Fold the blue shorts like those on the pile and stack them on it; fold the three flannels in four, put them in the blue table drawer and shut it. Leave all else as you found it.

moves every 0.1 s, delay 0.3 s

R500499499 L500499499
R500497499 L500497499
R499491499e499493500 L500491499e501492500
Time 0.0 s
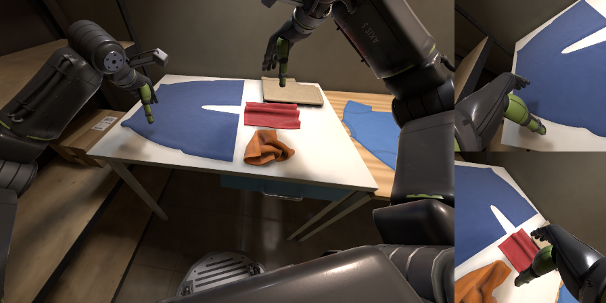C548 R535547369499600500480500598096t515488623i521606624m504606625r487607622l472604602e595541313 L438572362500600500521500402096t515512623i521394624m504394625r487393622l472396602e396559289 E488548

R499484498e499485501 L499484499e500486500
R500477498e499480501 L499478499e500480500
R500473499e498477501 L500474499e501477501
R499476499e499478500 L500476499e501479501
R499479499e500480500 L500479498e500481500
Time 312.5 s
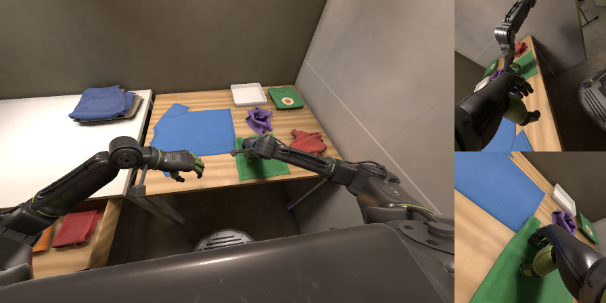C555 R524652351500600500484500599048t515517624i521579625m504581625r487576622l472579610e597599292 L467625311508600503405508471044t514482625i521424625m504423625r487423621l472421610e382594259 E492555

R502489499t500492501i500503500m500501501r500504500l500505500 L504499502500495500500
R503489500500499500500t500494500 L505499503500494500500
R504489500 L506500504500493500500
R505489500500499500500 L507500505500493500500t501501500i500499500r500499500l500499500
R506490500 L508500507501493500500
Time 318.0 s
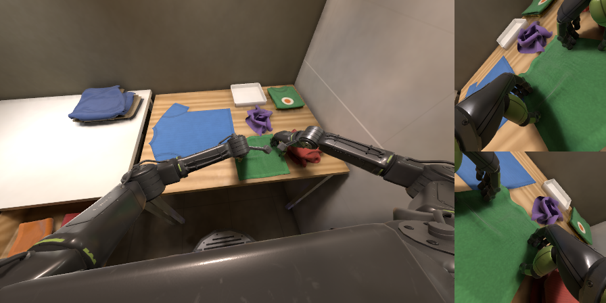C555 R560651359500600500465500594048t515515624i521579625m504578625r487579622l473581609e617582281 L515651352500600500487500401047t515484625i521422625m504422625r487422621l472420610e442601294 E492555

Rm499500500
hold
Rr500496500l500496500 Lt500499500r500503500l500503500
R500501498t500508499i500496500m500499500r500494500l500494500 Lt500493499i500503500m500502500r500505500l500506500
Rt501516498i500492500m500496500 L499500499t501486498i500506499m500503499r500505500
Rt502521496i500489498m500494499r500497500l500497500 Lt501483497i500509499m500505499
Rt502520495i500488498m500492499r500496500l500496500 Lt501485497i500509499m500506499r500504500l500503500
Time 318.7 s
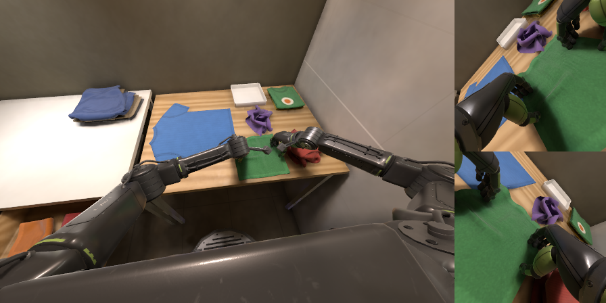C555 R560652359500600500465500594047t515515624i521578625m504578625r487577622l473579609e617582281 L515652352500600500487500401047t515484625i521422625m504422625r487423621l472421610e442601295 E492555

Rt501511498m500494500r500495500l500494500 Lt501489498i500508499m500506500r500504500l500504500
Rt499502500i500496500m500496500r500494500l500494500 Li500506499m500505500r500505500l500505500
Rt499497502m500497501r500494500l500494500 Lt500498500i500504500m500504500r500505500l501505500
Rt499496502r500495500 Li500503500m500503500r500505500l501505500
Rm500498501l500496500 Lm500503500r500504500
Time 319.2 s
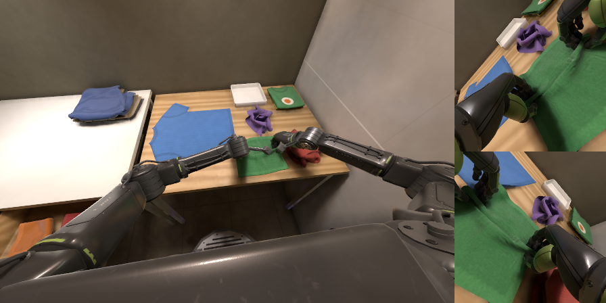C555 R560652359500600500465500594012t517540620i521564623m504569624r487569622l473571609e617582281 L515652352500600500487500401016t516463621i521434624m504430624r487430621l472428610e442601294 E492555

Rt500500501i500498500m500498500r500497500 Lt500498500i500503500m500503500r500504500l500503500
Rt500506499i500495500m500496500l500498500 Lt500493498i500505499m500504500
Rt501509497i500493499m500496499r500498500l500498500 Lt501489496i500507498m500504499r500502500l500502500
Rt501515494i500490498m500494499r500497500l500497500 Lt501485494i499510497m501506498r500502500l500503500
Rt502515494i500490497m500494499r500497500l500497500 Lt501487495r500502500
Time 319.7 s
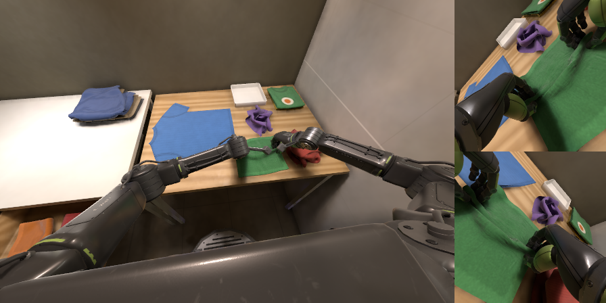C555 R560652359500600500465500594013t516536622i521563624m504566624r487563622l473565609e617582281 L515652352500600500487500401011t516462621i521437624m504434624r487436622l473434610e442601294 E492555

Rt502516493i499489496m500494499 Lt501486494i500510497m500505499r500502500
Rt502517492i499488496m501494498r500498500l500498500 Lt501485493i500511497r500502500l500502500
Rt502518492m501494498r500498500l500498500 Lt501484493i500512496m500505499r500502500
Ri500487496r500498500l500498500 Lm500505499r500502500l500502500
Rt502518492m500493498l500498500 Lt501483492i499513496m500505499r500502500
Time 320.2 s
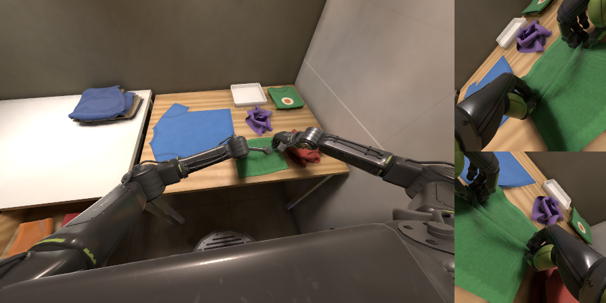C555 R560652359500600500465500594003t516542621i521559624m504560624r488559622l473561609e617582281 L515652352500600500487500401002t517457620i521440624m504440623r487440622l473438610e442601294 E492555

Rt502519491i499486495r500498500 Lt501483492m500506498r500502500l500502500
Ri499486495
Rm500493498l500499500 Lt501482491i500514495m501506498r500502500l500502500
Rt502520491 Lt502481491
Ri499486495m500492498r500499500l500499500
Ri499485494 Li499514495
Rt502521490m501492497r500499500l500499500 Lm500506498
R500501499r500499500 Li499515495
Lr500501500l500501500
Lt501480491
Lm500507497
R499500498 Li499515494
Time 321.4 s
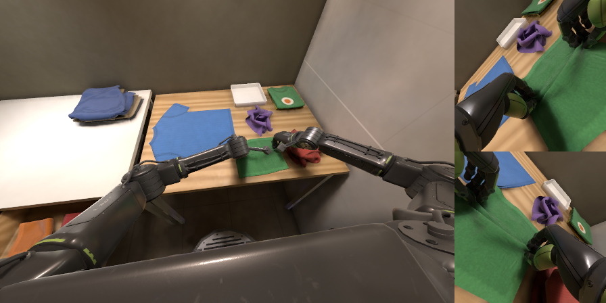C555 R560652359500600500465500594002t516542622i520559625m504559625r487554622l473556609e617582281 L515652352500600500487500401001t517457621i521441625m504442624r487445622l472443610e442601294 E492555

R499497498 L500496499t501479490i499516494r500501500l500501500
R499493499 L499492499
R499489499 L499489499501500500500
R499486499501500500500 L499487499
R499484499502500501500 L498485499501500500500m501507497
R499483499502500501500 L498483499502500499500
R498482498502500501500 L498482499502500499500
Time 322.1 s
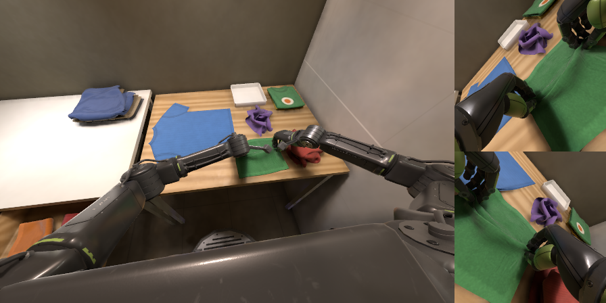C555 R560648359500600500465500594002t516542622i520559625m505559625r487554622l473556609e617580280 L515648352500600501487501401000t517456622i521440625m503442624r487446622l472444610e441600295 E492555

R498481498502500501500 L498481499503500500500
R498480499503500501500 L497479499503500500500
R497478499503500501500 L496478499504500500500
R495477500504500502500 L495478500505500499500e493492505
R493476501506500502500 L493477501506500499500
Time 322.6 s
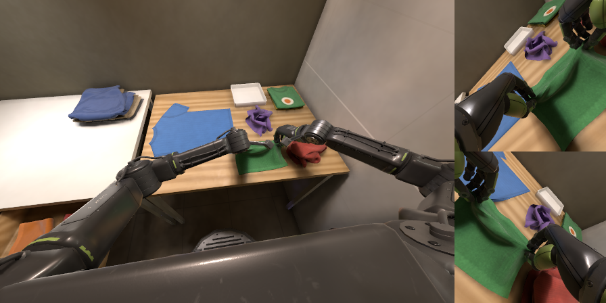C555 R559639359498600505465495593002t516542622i520559625m505559625r487554622l473556609e620577278 L514639352501600505487505401000t517456622i521440625m504442625r487446622l472444610e439598296 E492555

R491475502507500502500 L490475502507500499500
R490475502508500503500 L489475502508500499500
R489476503509500504500 L488476504509500499500
R487478503509500504500 L487478504510500499500
R486480504509500503500 L486480504510500499500
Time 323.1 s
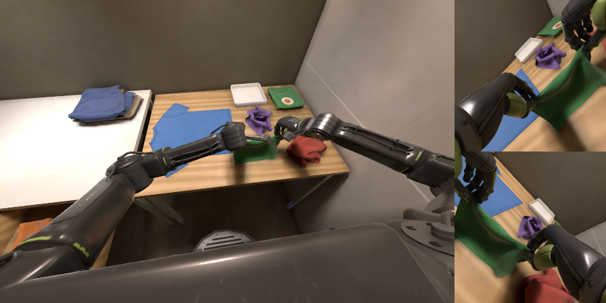C555 R556626360494598516465483592002t516542622i520559625m505559625r487554622l473556609e622574277 L510626354502598517488517402000t517456622i521440625m504442625r487446622l472444610e433594298 E492555

R486482504509499503500 L485482505509500499500
R485484504508499503500 L484484505509500499500
R484485504508500503500 L484486505509500499500e483495498
R483486505508500503500m500491496e495507506 L483487505508500499500
R482487505508499503500 L481487505508500499500
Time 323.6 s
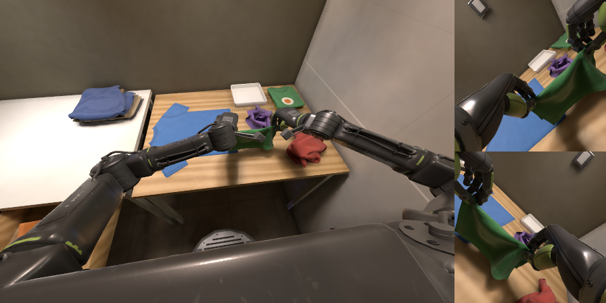C555 R548615364488594532466466588002t516542621i520559625m505559625r487554622l473556609e621575277 L503615358504594535488535407000t517456622i521440626m504442625r487446622l472444610e425593297 E492555

R482488505508499503500 L481489505508500499500
R482490505507500503500i500484494 L482490505507500499500i499518493r500501500
R482491505506500503500 L481491506507500499500
R482492505506499503500l500499500 L482492506507500499500
R483493505506499502500 L482494505506500499500
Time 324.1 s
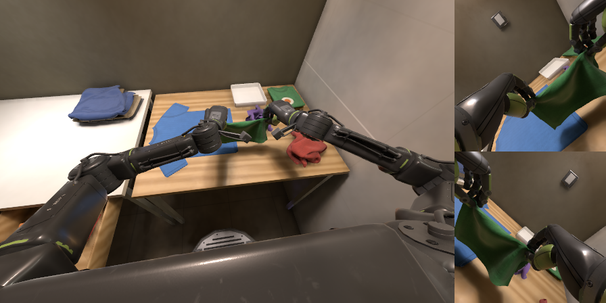C555 R540609367483588544468453582001t516543621i520559625m504559626r487554622l473556609e618579280 L494610361506588547488547413000t517456621i521440626m504442625r487446622l472444610e417591295 E492555

R484495504506500502500r500499500 L484495504506500499500
R485496504505500502500 L485495503505500499500
R487496504504499502500 L486496503504500499500
R489496503504499501500 L488497503504500500500e490497495
R490497501503500501500 L491498502503500500500
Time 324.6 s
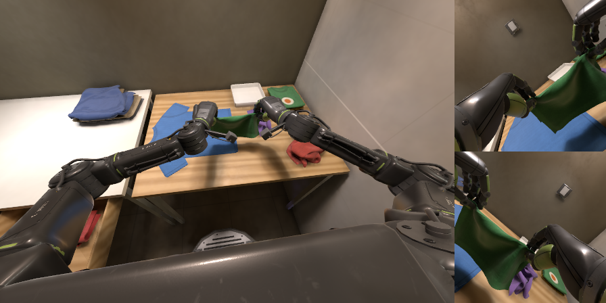C555 R530606371478581554470442576001t516543621i521559625m504560626r487553622l473555609e612588284 L485606365507582557489558419000t518455621i522440626m504442625r487447622l472444610e407591290 E492555

R494498500 L494498501502500500500
hold
hold
hold
hold
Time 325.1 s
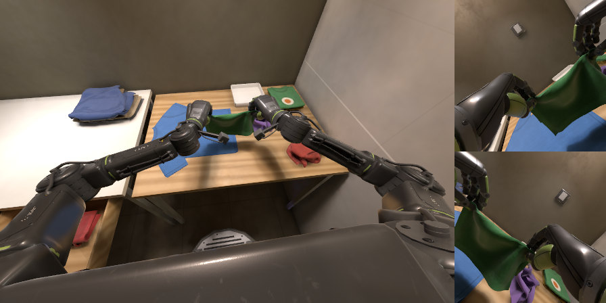C555 R526605373477579557470439573001t516543621i521559625m504560626r487553622l473555609e609591285 L481605367508579561489561422000t518455621i522440626m504442625r487447622l472444610e404591288 E492555

hold
hold
hold
hold
hold
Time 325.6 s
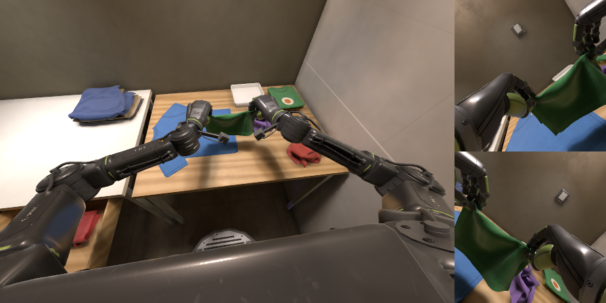C555 R526605373477579557470439573001t516543621i521559625m504560626r487553622l473555609e609591285 L481605367508579561489561422000t518455621i522440626m504442625r487447622l472444610e404591288 E492555

hold
hold
hold
hold
hold
hold
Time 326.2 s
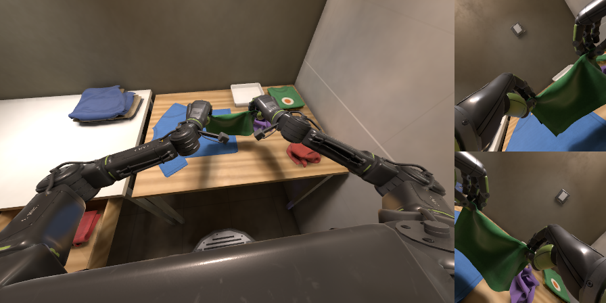C555 R526605373477579557470439573001t516543621i521559625m504560626r487553622l473555609e609591285 L481605367508579561489561422000t518455621i522440626m504442625r487447622l472444610e404591288 E492555

B499504500
B495512500
B491523499
B487535499
B483545499
L496498498 B480551499
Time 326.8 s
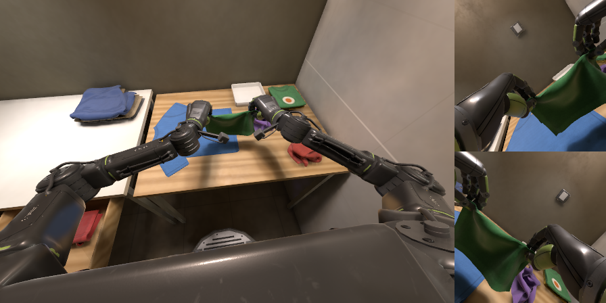C555 R526606372476579556470439573001t516543621i521559625m504560626r487553622l473555609e608591285 L480606366507579561489561422000t518455621i522440626m504442625r487447622l472444610e403591288 E492555

B479556498
B478558498
B478558498
B479555499
B481550499
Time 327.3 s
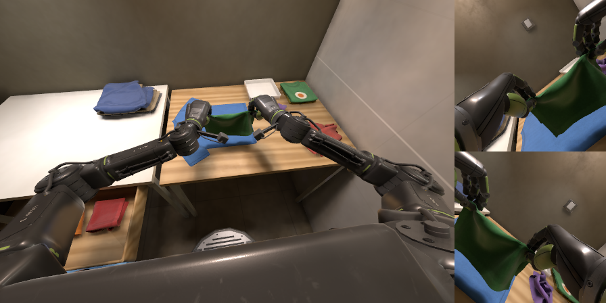C555 R526605372477579557470439573001t516543621i521559625m504560626r487553622l473555609e609591285 L481605366508579561490561422000t518455621i522440626m504442625r487447622l472444610e404591288 E492555

B484543499
B487534499
B491523499
B495511499
B499505500
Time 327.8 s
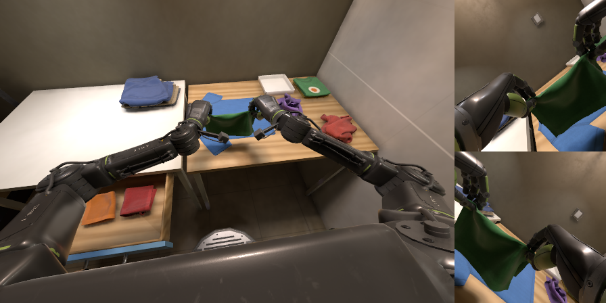C555 R527605373477579557470439573001t516543621i521559625m504560626r487553622l473555609e610591286 L481605367508579561490562422000t518455621i522440626m504442625r487447622l472444610e405591289 E492555

B500509500
B500519500
B499530500
Ll500501500 B498539500
B498547500
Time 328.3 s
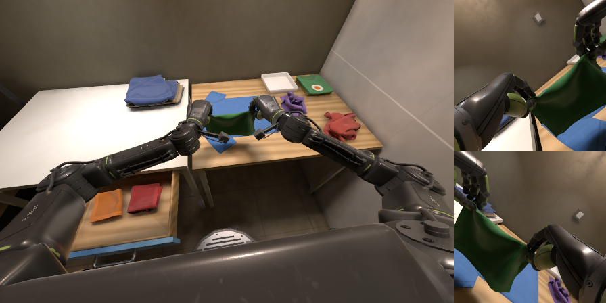C555 R526606373476579557471439573001t516543621i521559625m504560626r487553622l473555609e608591285 L480605367507579561489561422000t518455621i522440626m504442625r487447622l472444610e403591288 E492555

B498553500
B497557500
B497561500
B498563500
B498565499
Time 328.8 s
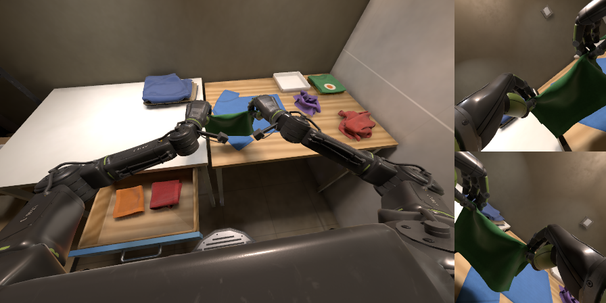C555 R526605372476579557470439573001t516543621i521559625m504560626r487553622l473555609e608591285 L480605367508579561490561422000t518455621i522440626m504442625r487447622l472445610e403591288 E492555

B497564499
B497562500
B498558500
B498554500
B498547500
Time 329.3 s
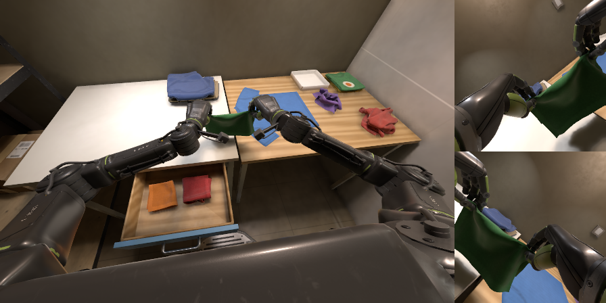C555 R527605373477579557470439573001t516543621i521559625m504560626r487553622l473555609e610591285 L481605367508579561490561422000t518455621i522440626m504442625r487447622l472445610e405591288 E492555

B498540500
B499532500
B499523500
B499514500
hold
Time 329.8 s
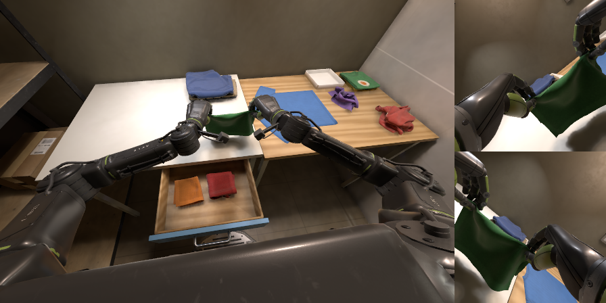C555 R527605373477579557470439573001t516543621i521559625m504560626r487553622l473555609e612591286 L481605367508579561490561422000t518455621i522440626m504442625r487447622l472445610e407591289 E492555

hold
hold
hold
hold
hold
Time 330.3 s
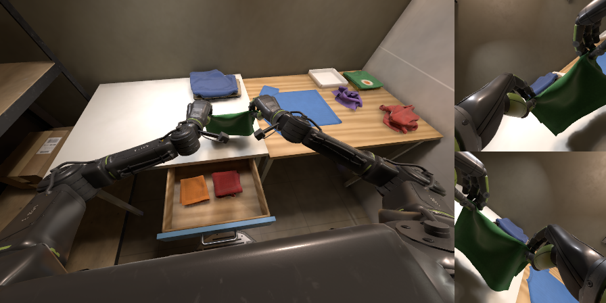C555 R527605373477579557470439573001t516543621i521559625m504560626r487553622l473555609e609591285 L481605367508579561489561422000t518455621i522440626m504442625r487447622l472445610e404591288 E492555

hold
hold
hold
hold
hold
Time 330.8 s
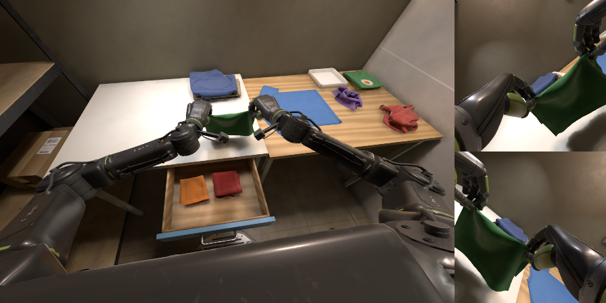C555 R526605373477579557470439573001t516543621i521559625m504560626r487553622l473555609e609591285 L481605367508579561490561422000t518455621i522440626m504442625r487447622l472445610e404591288 E492555

hold
R499499500 L499499500
R498499505501500500500 L498499505501500500500
R496499512 L496498511
R495499516501500500500 L495498515502500499500
R495499518502500501500 L495499518
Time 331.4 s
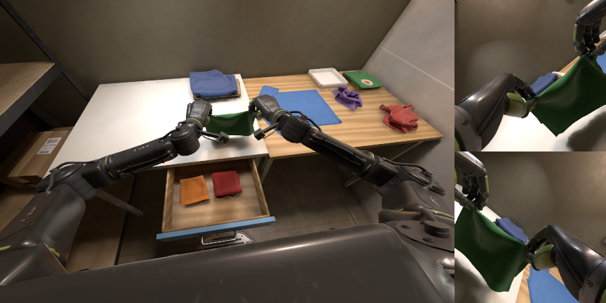C555 R526605374476579557470438573001t516543621i521559625m504560626r487553622l473555609e608592286 L481605368507579561489562422000t518455621i522440626m504442625r487447622l472445610e404591288 E492555

R495499519 L495499519502500499500
R495499520502500501500 L495498520
R494498521 L494499521502500500500e504494506
R494499522502500500500 L494499523502500500500
R494498524 L494499524502500500500
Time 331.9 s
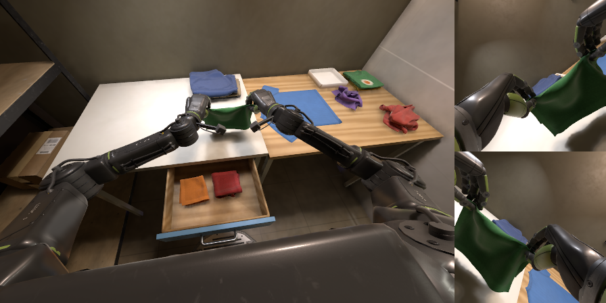C555 R524605383476577559471436571001t516543621i521559625m504560626r487553622l473555609e604593290 L479605377508577563490564424000t518455621i522440626m504442625r487447622l472445610e405590289 E492555

R494499524502500501500 L494499523502500500500
R494499524502500501500 L493499523502500500500
R494500523502500501500 L494500523503500499500
R494502524502500501500 L494502525
R494504526503500501500 L494505526502500500500e513497509
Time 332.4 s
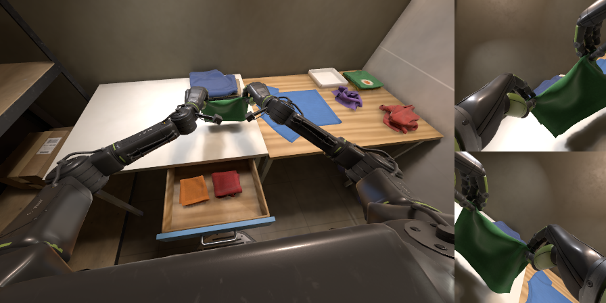C555 R521606398474575561471434569001t516543621i521559625m504560626r487553622l473555609e594594298 L476606392508575566490566426000t518455621i522440626m504442625r487447622l472445610e409588293 E492555

R494507525 L494506525503500500500e514498508
R494509521502500500500 L495509521
R496509513 L496509513
R499509503 L498510503501500500500
R501508493 L500509493
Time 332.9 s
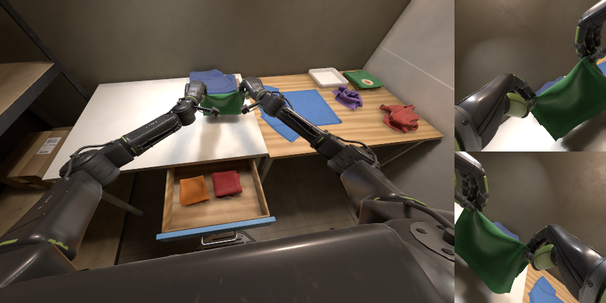C555 R518608411473573563472431567001t516543621i521559625m504560626r487553622l473555609e586594304 L473608405509572568490569428000t518455621i522440626m504442625r487447622l472445610e415587296 E492555

R502507486 L501508486
R503508481 L501507481
R503507479 L502507479
R502507479e509509487 L502507479
R502507479 L502507479
